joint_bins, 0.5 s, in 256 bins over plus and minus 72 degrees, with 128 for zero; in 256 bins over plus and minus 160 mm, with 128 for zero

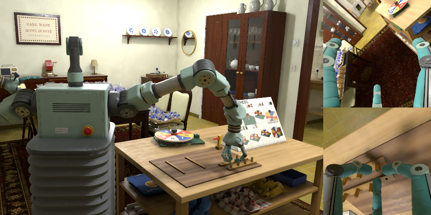R joints 36 126 -96 92 -62 51 52, 18 -720 50, 0 0 -100, 50 86 0, 22, tips 0 -19 132, 16 9 132, -17 10 132. L joints 33 59 11 105 -93 102 -166, 436 310 317, 39 -85 -35, -92 -33 -21, 142, tips 0 82 147, 71 -41 147, -71 -41 147. Torso joints 318. Base. Camera -1226 -270 572, 97 -9 -20, -8 -100 2

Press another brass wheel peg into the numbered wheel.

130 123 123 127 128 121 131 20 128 133 128 124 126 128 132 126 128 128 128 128 128 128 128 128 255 128 128 128 128 128 128 128 128 128 128 128 128 128
